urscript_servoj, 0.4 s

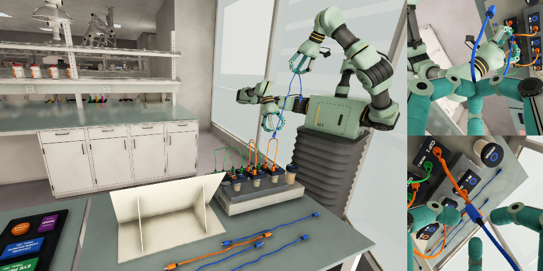R joints 96 50 -73 118 -103 98 137, 438 -143 348, 10 42 -90, 9 90 43, 38, tips 0 -27 133, 23 14 133, -23 14 133. L joints 125 -2 -54 60 -116 139 115, 380 -113 645, -5 -42 -90, 11 90 -43, 0, tips 0 8 133, 6 -4 133, -7 -4 133. Torso joints 417. Base. Camera 1366 384 658, -61 -72 -33, -77 63 4
servoj([1.6767, 0.8792, -1.2810, 2.0591, -1.7988, 1.7037, 2.3897]) # right
rq_move(186) # right
set_thumb([0.000, -0.027, 0.133]) # right
set_index([0.023, 0.014, 0.133]) # right
set_middle([-0.023, 0.014, 0.133]) # right
servoj([2.1751, -0.0375, -0.9489, 1.0475, -2.0213, 2.4288, 2.0019]) # left
rq_move(255) # left
set_thumb([0.000, 0.008, 0.133]) # left
set_index([0.006, -0.004, 0.133]) # left
set_middle([-0.007, -0.004, 0.133]) # left
set_torso([0.417])
set_base([0.000, 0.000, 0.0000])

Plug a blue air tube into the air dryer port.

servoj([1.6413, 0.8457, -1.3033, 2.0737, -1.8496, 1.6728, 2.4323]) # right
servoj([2.1757, -0.0386, -0.9486, 1.0473, -2.0213, 2.4288, 2.0026]) # left
rq_move(230) # left
set_thumb([0.000, -0.009, 0.119]) # left
set_index([-0.015, 0.009, 0.110]) # left
set_middle([0.015, 0.009, 0.110]) # left
set_base([0.000, 0.000, -0.0001])
